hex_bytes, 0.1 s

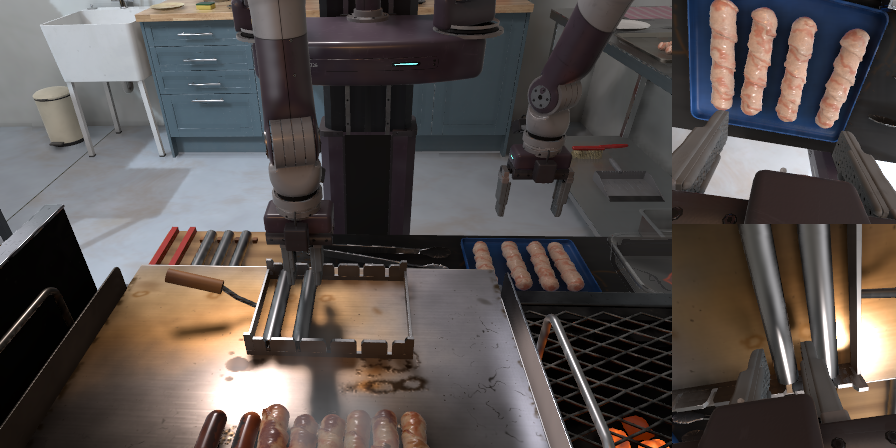R -65 473 576, 0 100 1, -100 0 7, 30. L 351 489 775, 0 100 0, -100 0 6, 94. Base. Camera 625, -2 55 83, 100 3 0

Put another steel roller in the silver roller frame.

752898798800800800AEE800800800800800800000800800800
